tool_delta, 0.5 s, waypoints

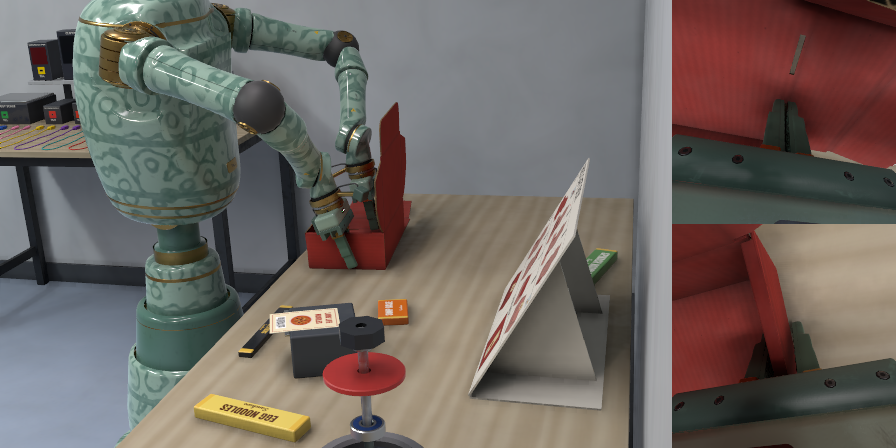R -11 665 1782, 33 94 -6, -24 2 -97, 20. L 45 670 2023, 17 98 -4, 22 0 98, 2. Base. Camera 686, -2 31 95, 100 7 0

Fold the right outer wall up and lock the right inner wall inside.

R500501511499506500490 L499502493500500500517 B500500500
